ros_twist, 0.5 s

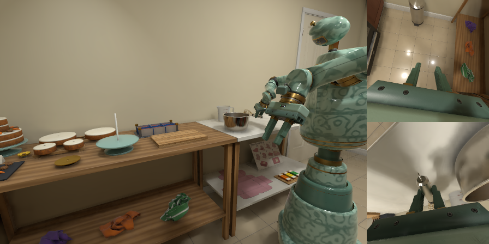R 388 -275 950, 30 -48 -82, 84 54 0, 21. L 328 573 1039, 36 37 -85, 72 -70 0, 36. Base. Camera 362 1166 1222, 41 -88 -22, -91 -42 -3

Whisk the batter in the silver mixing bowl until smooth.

right_twist: {linear: {x: -0.005, y: -0.006, z: -0.140}, angular: {x: -0.16, y: -0.11, z: 0.09}}
right_gripper: {position: 0.000}
left_twist: {linear: {x: 0.000, y: 0.000, z: 0.000}, angular: {x: 0.00, y: 0.00, z: 0.00}}
left_gripper: {position: 0.036}
cmd_vel: {linear: {x: 0.000, y: 0.000}, angular: {z: 0.000}}
